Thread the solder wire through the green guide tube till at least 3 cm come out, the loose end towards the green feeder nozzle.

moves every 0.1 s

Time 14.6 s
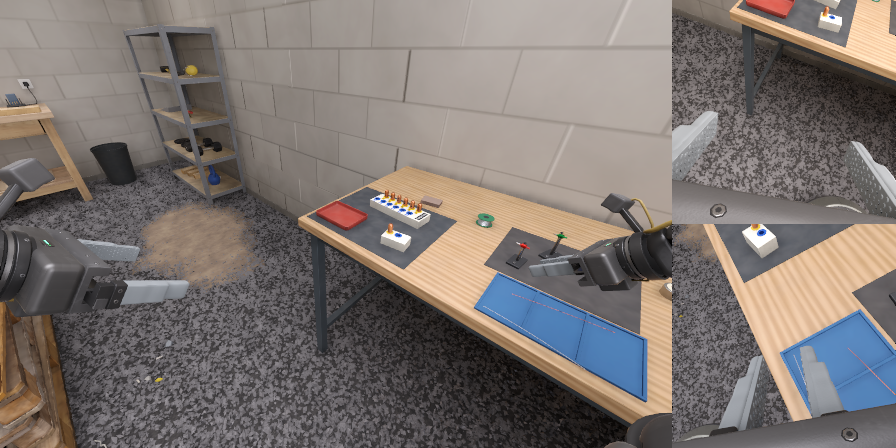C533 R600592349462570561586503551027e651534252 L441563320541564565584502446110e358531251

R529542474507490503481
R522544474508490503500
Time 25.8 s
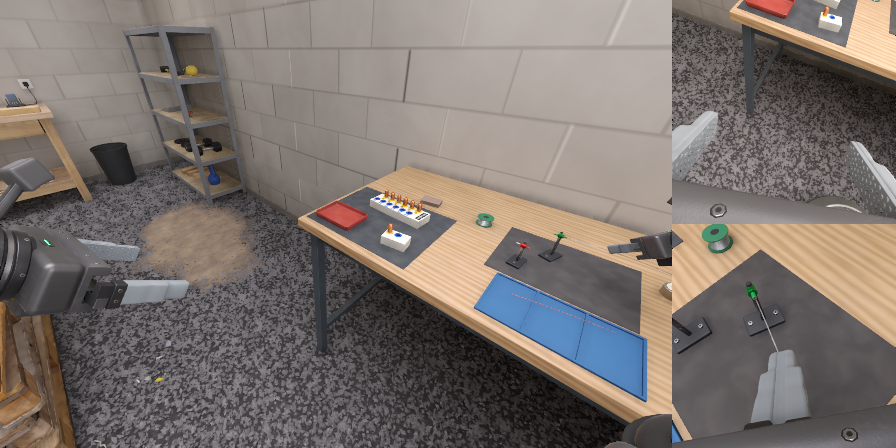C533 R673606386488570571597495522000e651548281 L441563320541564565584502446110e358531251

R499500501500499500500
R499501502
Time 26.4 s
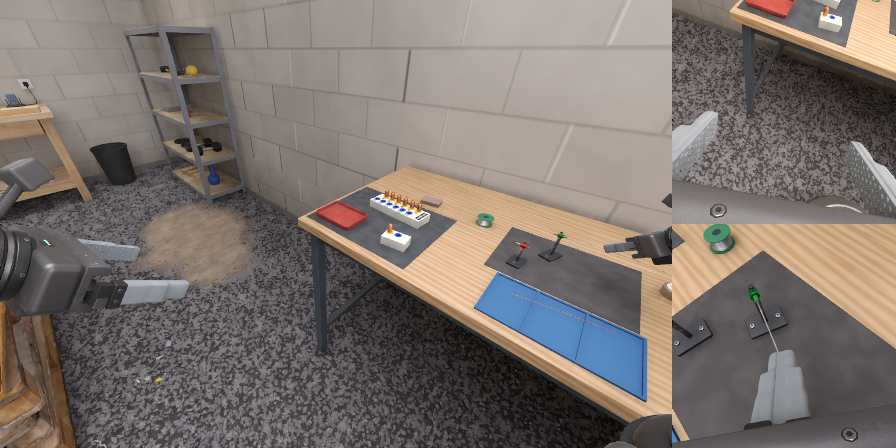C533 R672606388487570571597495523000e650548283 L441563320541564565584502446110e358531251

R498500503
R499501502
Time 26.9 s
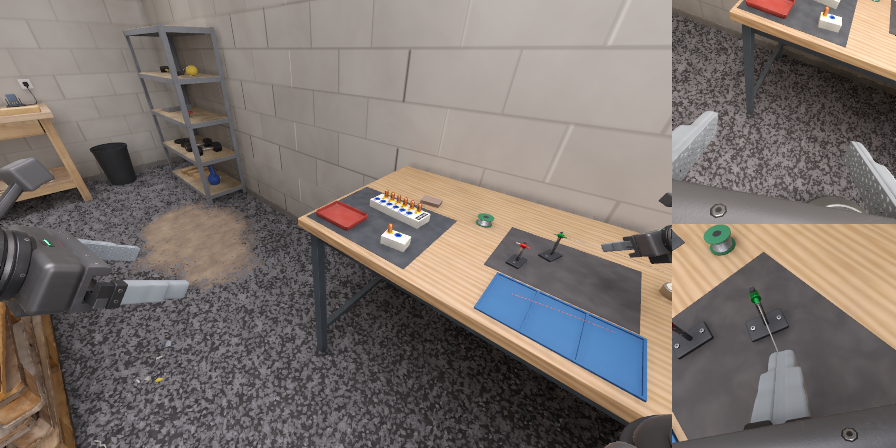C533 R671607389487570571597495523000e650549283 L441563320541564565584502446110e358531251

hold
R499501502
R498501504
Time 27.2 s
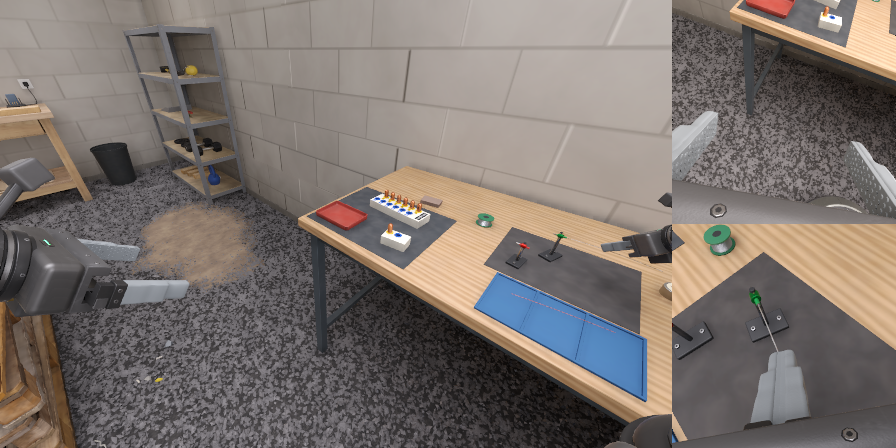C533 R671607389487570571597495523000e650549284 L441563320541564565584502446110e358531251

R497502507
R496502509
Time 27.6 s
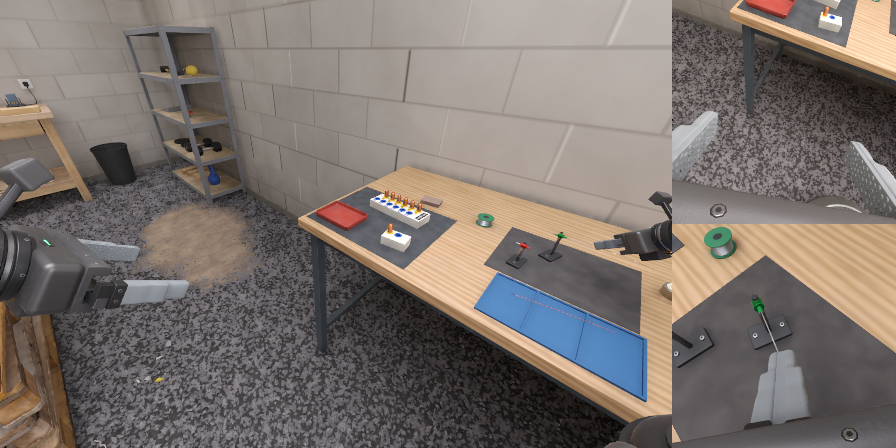C533 R670608393487570570597495523000e649550287 L441563320541564565584502446110e358531251

R494502510
R495502510499500500500
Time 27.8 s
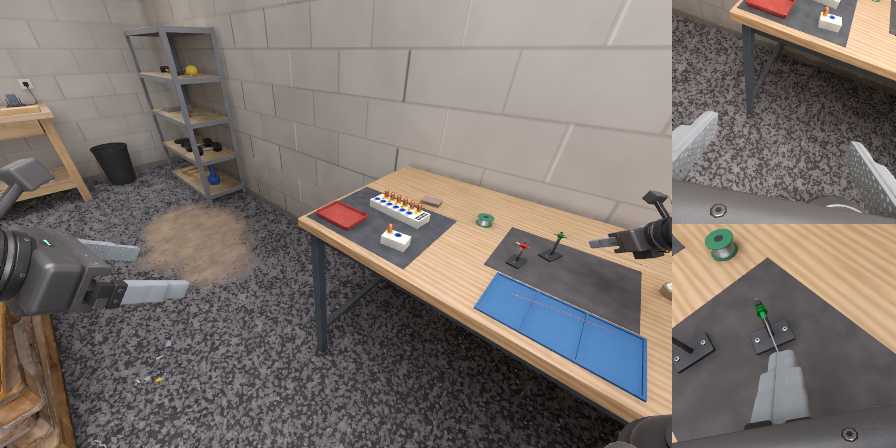C533 R669608394487570570597495523000e649551288 L441563320541564565584502446110e358531251

R495502511
R495502511
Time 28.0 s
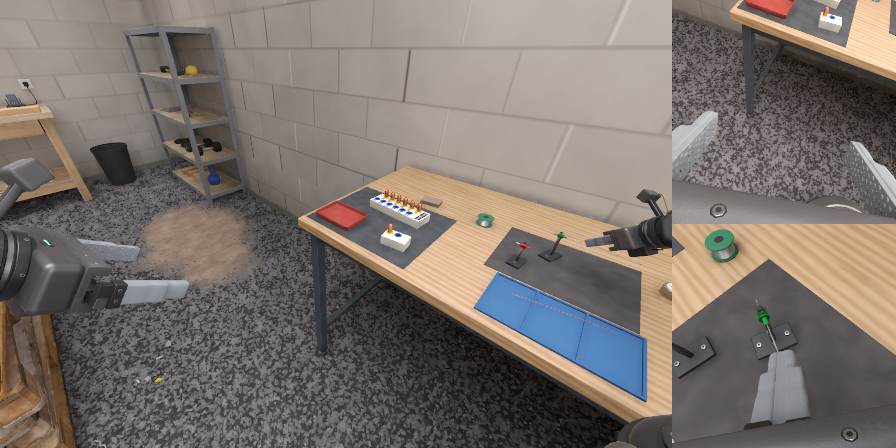C533 R668609397487570570597495523000e648552291 L441563320541564565584502446110e358531251

R495502510
R495501510499499500500
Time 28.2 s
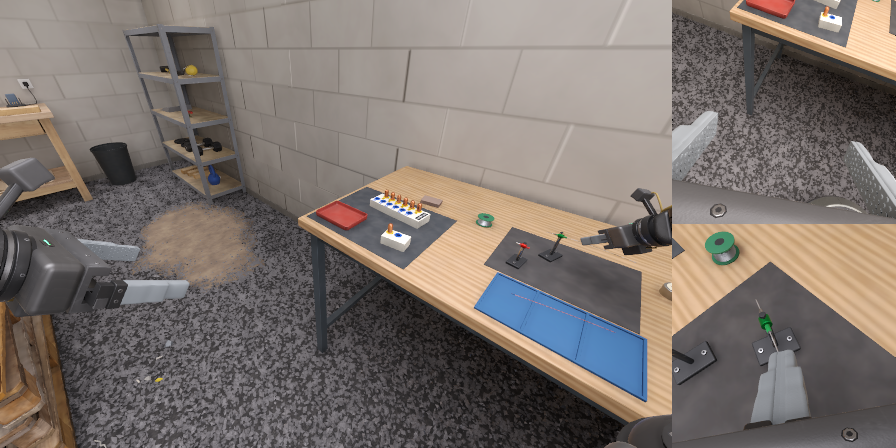C533 R667609399487571570597495523000e647553293 L441563320541564565584502446110e358531251

R495502510
R494502510
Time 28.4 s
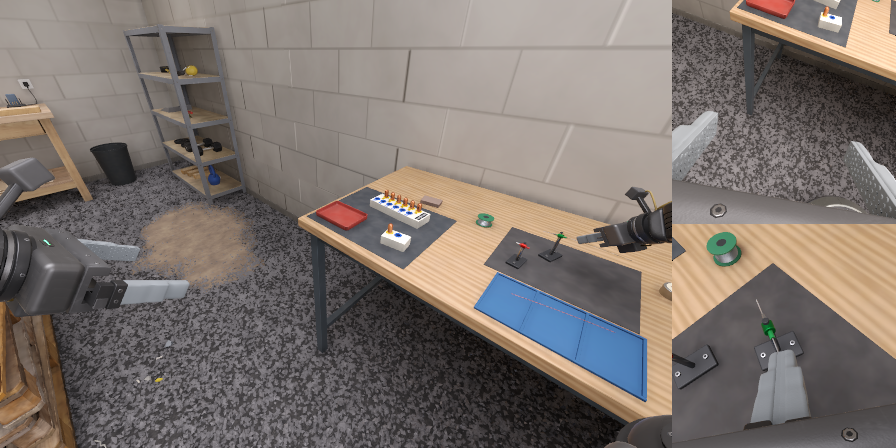C533 R666609401486571569597495524000e646555297 L441563320541564565584502446110e358531251

R496502508
R497501505
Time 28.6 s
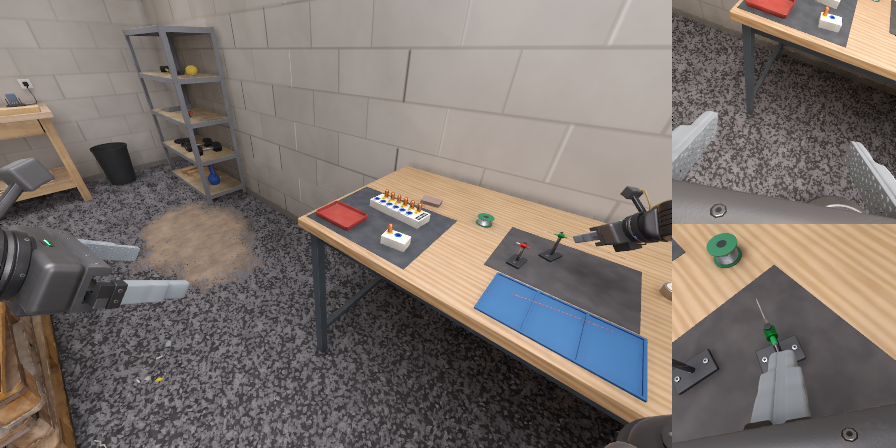C533 R665610403487571569597495524000e645557298 L441563320541564565584502446110e358531251

R498500503
hold
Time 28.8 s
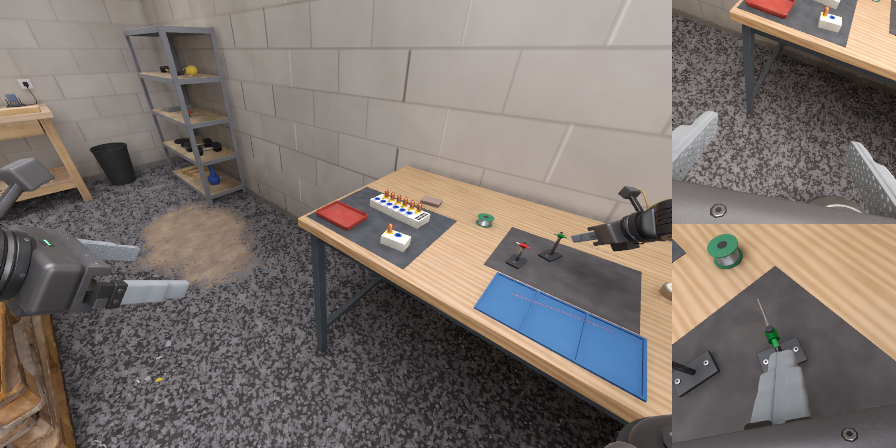C533 R664610403487571569597495524000e645557299 L441563320541564565584502446110e358531251

hold
R500500500
hold
R500500500499500500524
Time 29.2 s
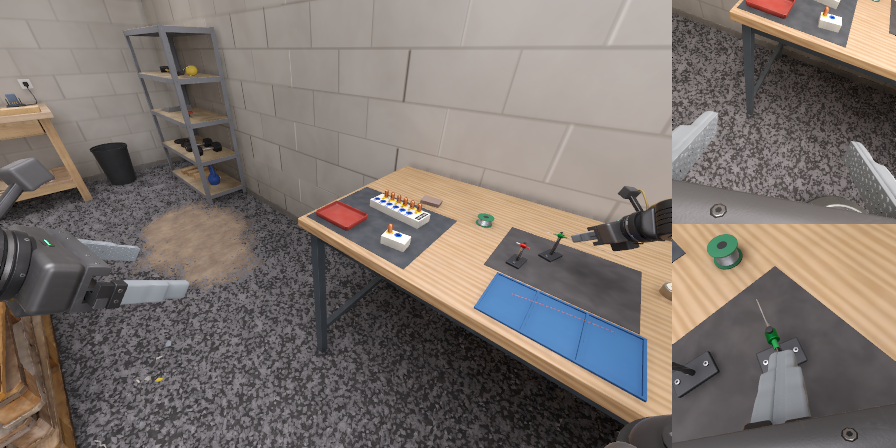C533 R664610403487571569597495524000e645557299 L441563320541564565584502446110e358531251

hold
hold
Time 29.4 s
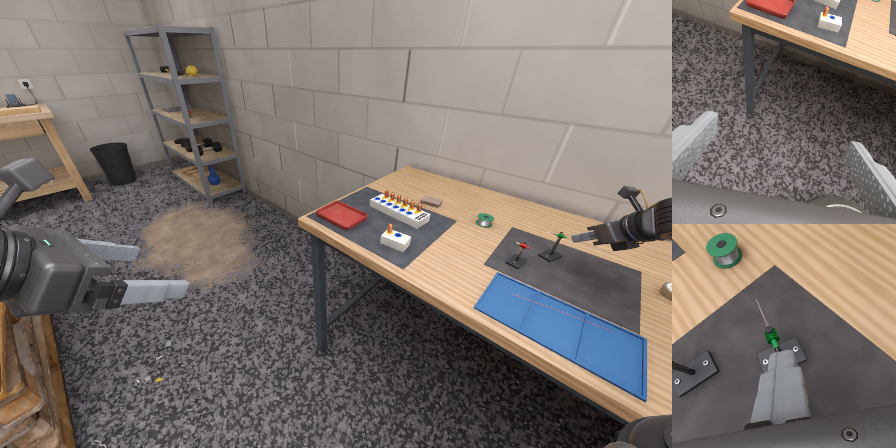C533 R665610403487572569597495524000e644558300 L441563320541564565584502446110e358531251

hold
hold
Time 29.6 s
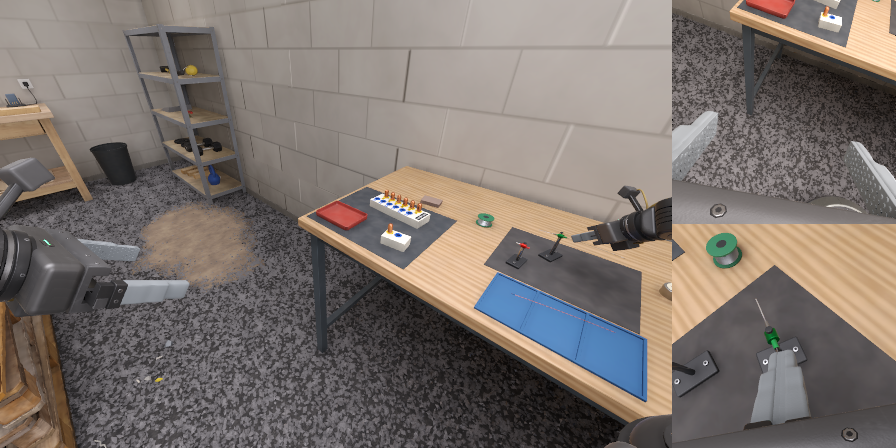C533 R665610403487572568597495524000e644558300 L441563320541564565584502446110e358531251

hold
hold
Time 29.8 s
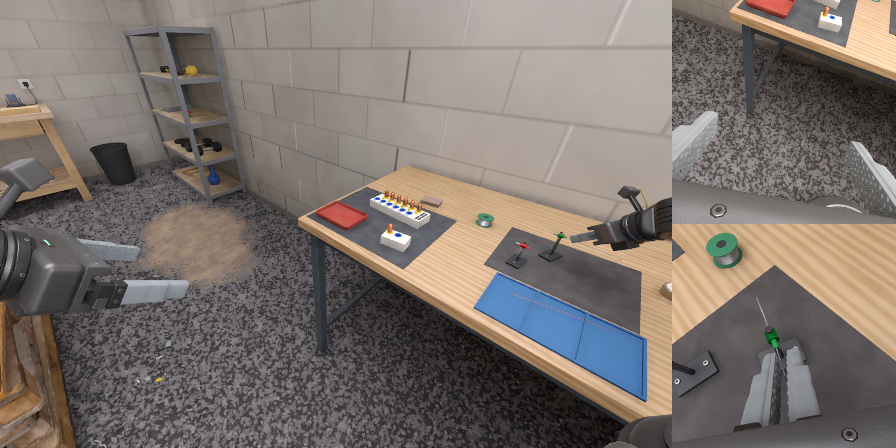C533 R665610403487572568597495524015e644558300 L441563320541564565584502446110e358531251

hold
hold
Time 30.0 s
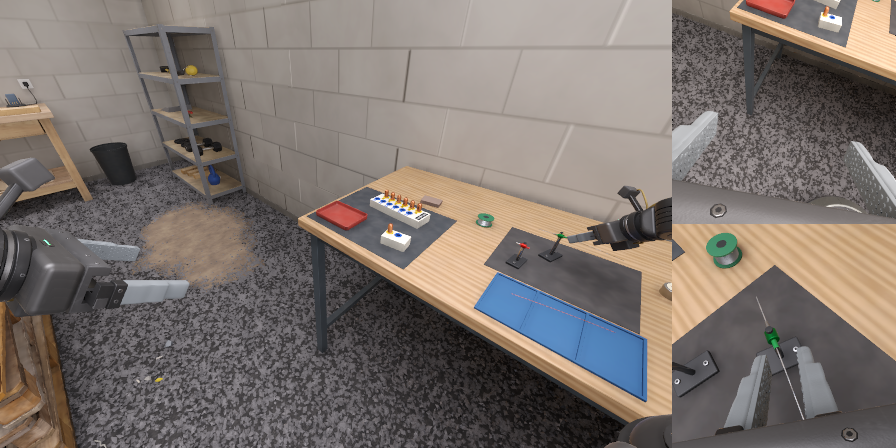C533 R664610403487572568597495524024e644558300 L441563320541564565584502446110e358531251

hold
R500497498
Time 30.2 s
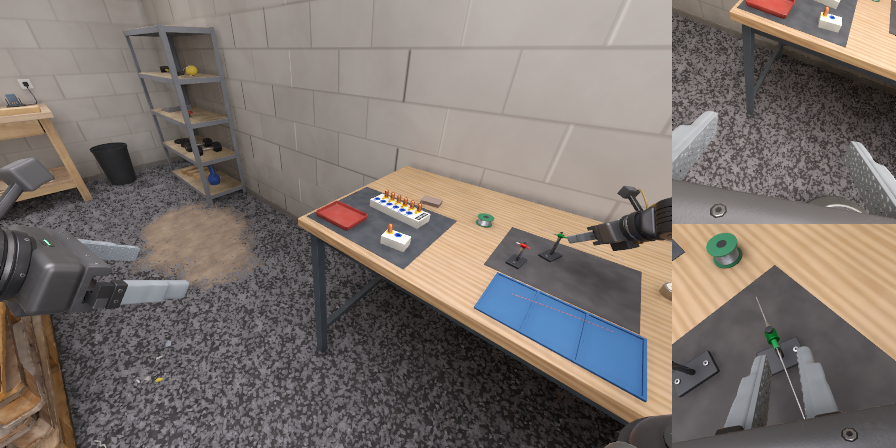C533 R664610403487572568597495524024e644558300 L441563320541564565584502446110e358531251

R502491497
R504482492501500500509
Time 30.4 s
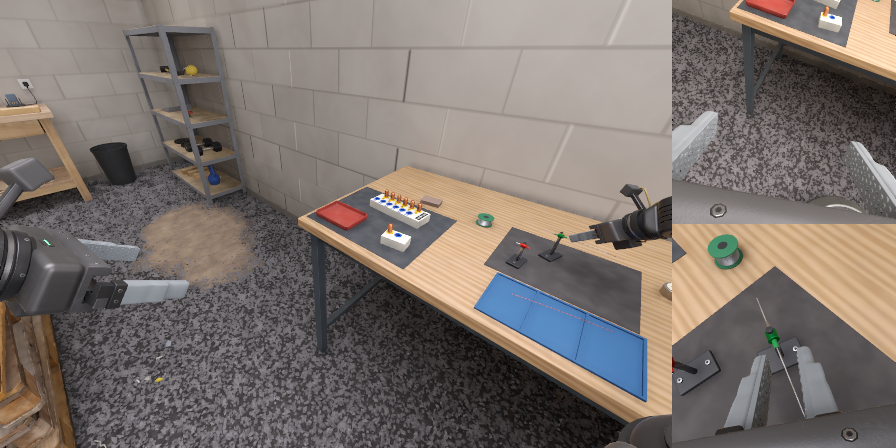C533 R665608403487572569597496524024e644557300 L441563320541564565584502446110e358531251

R506473487
R509467482500500500534
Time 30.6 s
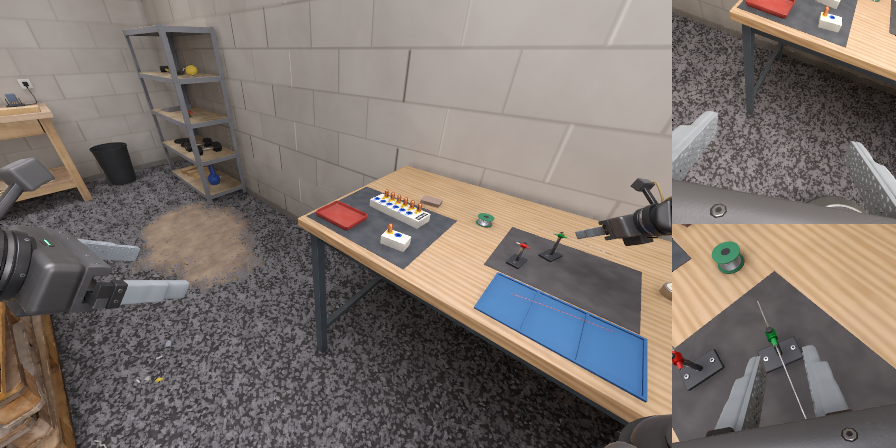C533 R666604400487571569597495524033e646555297 L441563320541564565584502446110e358531250

R511465479
R510471479500500500523
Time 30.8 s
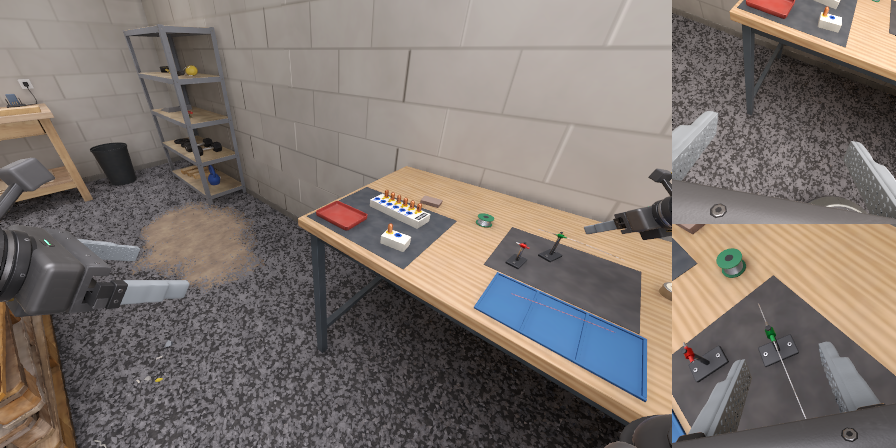C533 R669595396487571569597495523067e646553296 L441563320541564565584502446110e358531251

R507480484e503495492
R504489490e500499498
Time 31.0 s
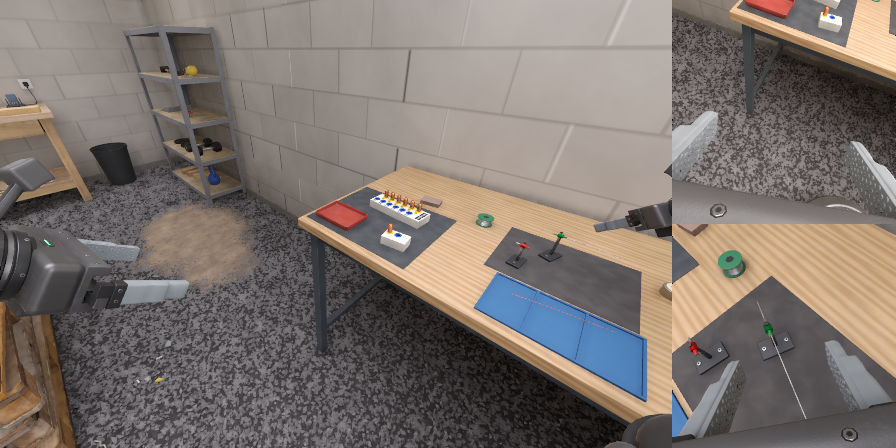C533 R670592393487571569597495523070e647551293 L441563320541564565584502446110e358531251

hold
R500500499
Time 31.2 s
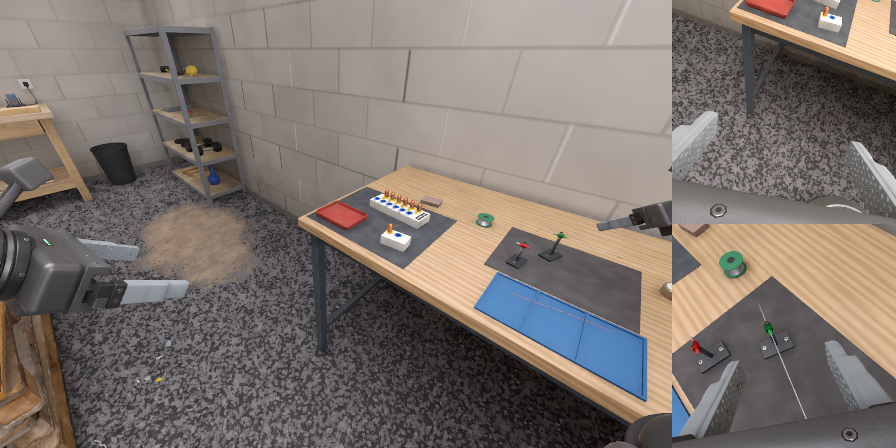C533 R670591392487571569597495524070e647552293 L441563320541564565584502446110e358531251

hold
hold
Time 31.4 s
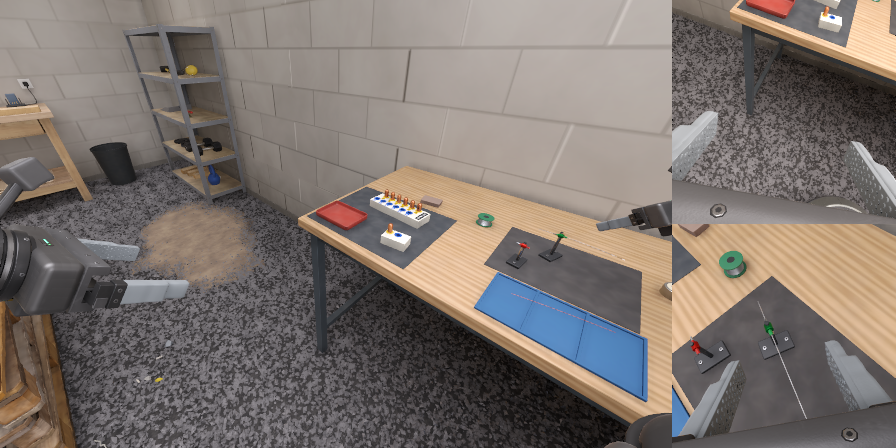C533 R670591392487571569597495524070e647552293 L441563320541564565584502446110e358531251

hold
hold
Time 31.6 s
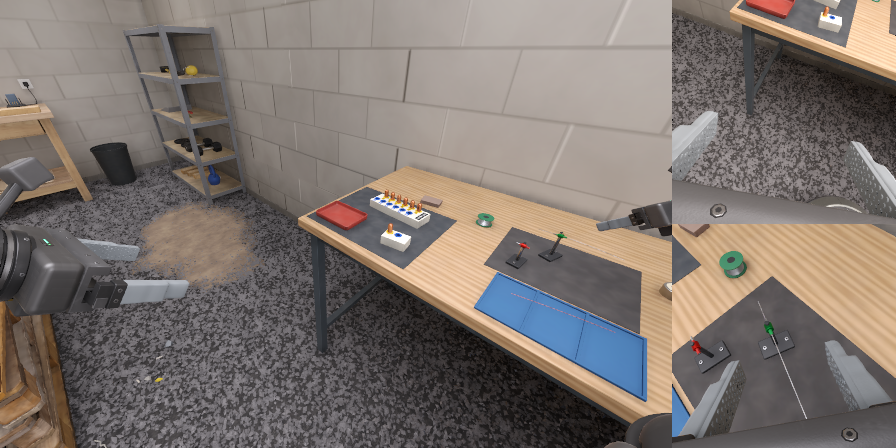C533 R670591392487571569597495524070e647552293 L441563320541564565584502446110e358531251

hold
hold
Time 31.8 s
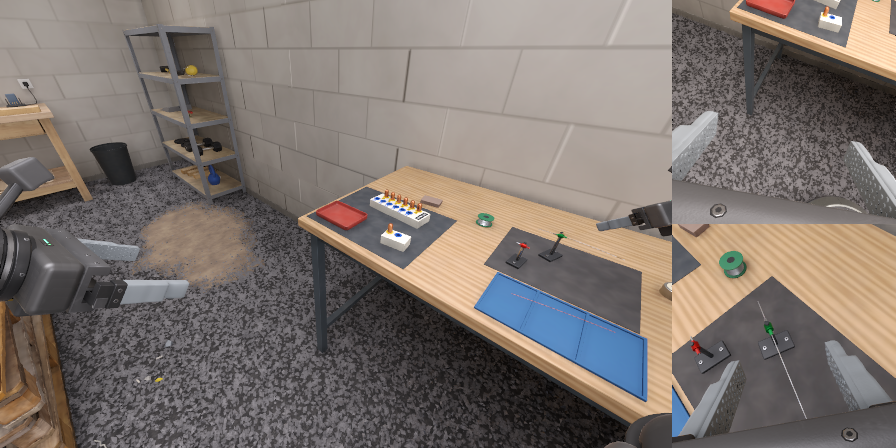C533 R670591392487571569597495524070e647552293 L441563320541564565584502446110e358531251

hold
hold
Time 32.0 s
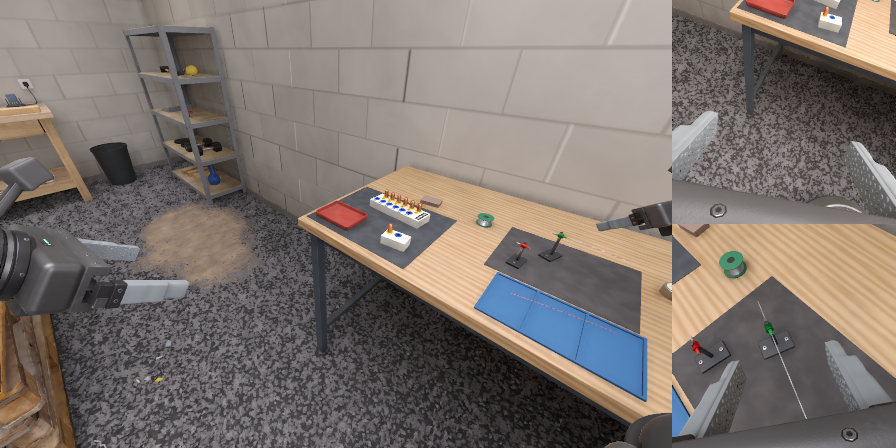C533 R670591392487571569597495524070e647552293 L441563320541564565584502446110e358531251

hold
hold
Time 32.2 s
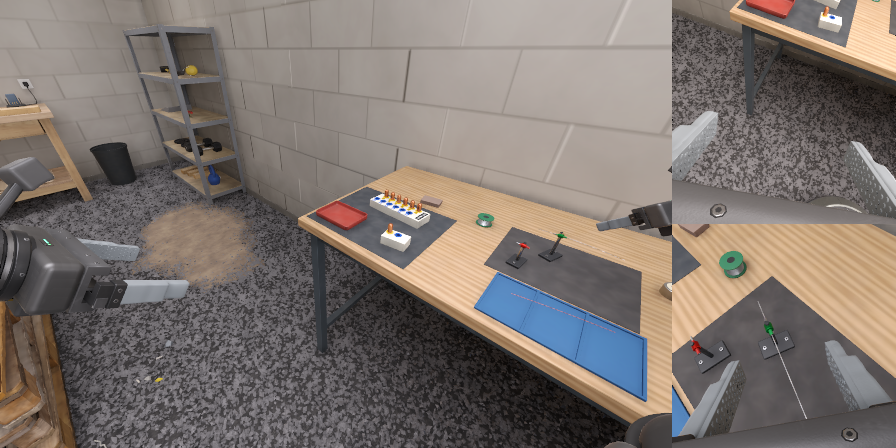C533 R670591392487571569597495524070e647552293 L441563320541564565584502446110e358531251

done
